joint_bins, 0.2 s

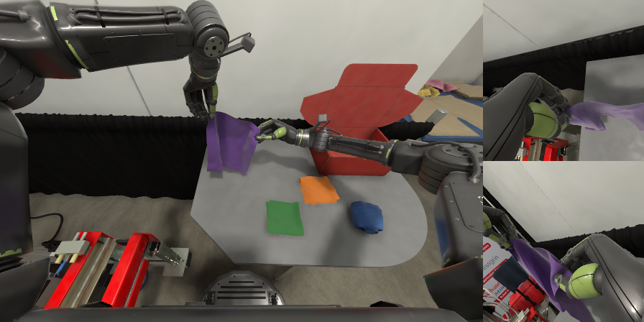R joints 84 41 -111 75 28 46 132, 545 -57 998, -36 92 -15, 91 39 17, 0, tips 16 43 123, 21 56 125, 4 50 125, -13 48 122, -28 50 109. L joints 121 20 -106 86 91 -91 95, 532 90 1092, -13 -7 -99, -83 -54 15, 0, tips 15 -45 122, 22 -55 125, 4 -57 124, -13 -52 122, -28 -54 109. Torso joints 393. Base. Head 0 48. Camera 103 0 1361, 67 0 -74, 0 -100 0

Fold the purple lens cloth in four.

128 128 128 128 128 128 128 0 128 128 128 128 128 128 128 128 128 128 128 128 128 128 128 128 128 128 128 128 128 128 0 128 128 128 128 128 128 128 128 128 128 128 128 128 128 128 128 128 128 128 128 128
